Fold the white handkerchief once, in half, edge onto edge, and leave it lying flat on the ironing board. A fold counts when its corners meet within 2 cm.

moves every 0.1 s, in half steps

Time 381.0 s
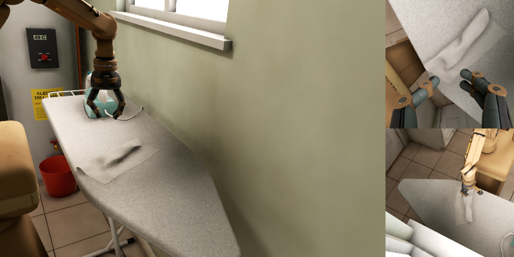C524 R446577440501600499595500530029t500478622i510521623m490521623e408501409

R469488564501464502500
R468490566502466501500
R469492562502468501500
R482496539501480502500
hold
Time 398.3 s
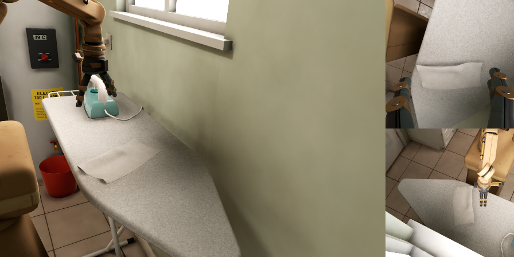C524 R436571453501600501550498586106t500436622i510563623m490563623e403501413

hold
hold
hold
hold
hold
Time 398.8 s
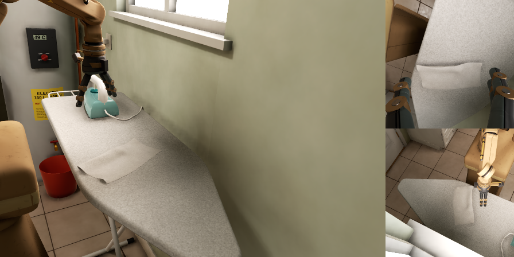C524 R436571453501600501550498586106t500436622i510563623m490563623e403501413

done
